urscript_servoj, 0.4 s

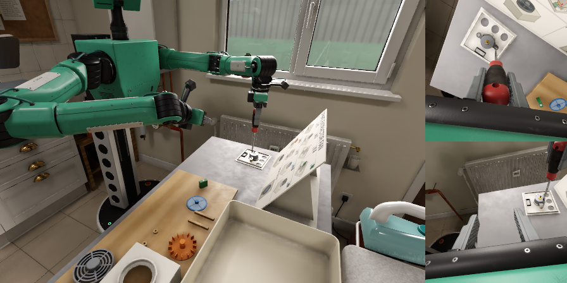R joints 71 71 -74 111 -44 50 -63, 539 -219 234, 11 88 -46, 99 -12 0, 56. L joints 89 -5 -79 45 -99 98 62, 725 -73 206, 0 1 -100, 22 -98 -1, 33. Torso joints 663. Base. Camera 810 -886 525, -28 84 -47, 94 33 3
servoj([1.2470, 1.2353, -1.2923, 1.9460, -0.7677, 0.8691, -1.1080]) # right
rq_move(124) # right
servoj([1.5585, -0.0894, -1.3738, 0.7859, -1.7248, 1.7036, 1.0855]) # left
rq_move(179) # left
set_torso([0.663])
set_base([0.000, 0.000, 0.0000])

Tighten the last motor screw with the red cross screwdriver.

servoj([1.2364, 1.2346, -1.2841, 1.9457, -0.7709, 0.8692, -1.1092]) # right
servoj([1.5293, -0.0956, -1.3355, 0.7835, -1.7738, 1.7114, 1.5027]) # left
rq_move(255) # left
set_torso([0.665])
set_base([0.000, 0.000, 0.0002])
